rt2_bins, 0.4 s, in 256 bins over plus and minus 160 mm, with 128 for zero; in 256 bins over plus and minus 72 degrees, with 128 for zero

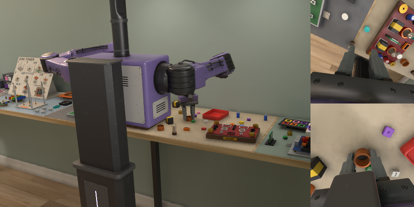R 541 -26 19, 1 0 -100, 72 -69 1, 34. L 385 289 182, 0 0 -100, 32 -95 0, 32. Base. Camera -993 -823 600, 80 53 -28, 53 -84 -5

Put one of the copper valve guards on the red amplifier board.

0 125 120 156 128 128 126 191 128 128 128 128 128 128 168 128 128 128
